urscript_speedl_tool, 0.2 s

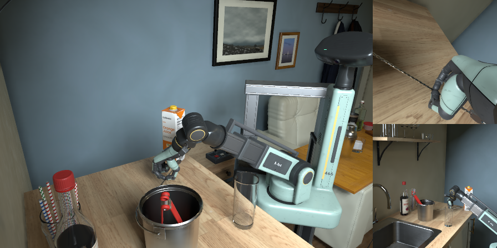R -71 505 769, 6 100 1, -93 6 36, 0, tips 18 39 106, 19 53 108, 7 45 64, -10 43 57. Camera 534, 0 36 93, 100 0 0

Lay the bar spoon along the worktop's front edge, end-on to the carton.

speedl(in_tool([-0.099, -0.085, 0.010, 0.05, -0.06, -0.69]), a=5)
rq_move(255)
set_thumb([0.000, 0.000, 0.000])
set_index([0.000, 0.000, 0.000])
set_middle([0.000, 0.000, 0.000])
set_ring([0.000, 0.000, 0.000])
